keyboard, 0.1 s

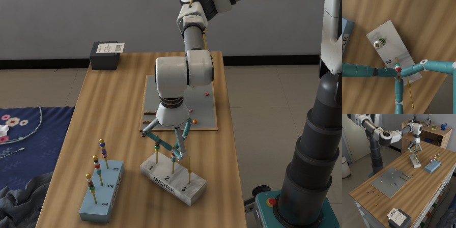R -19 810 735, 0 100 0, 99 0 -17, 10, tips 0 -11 167, 9 5 167, -10 7 167. Base. Camera 1729, -2 66 75, 100 4 0

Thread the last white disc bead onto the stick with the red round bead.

> x10
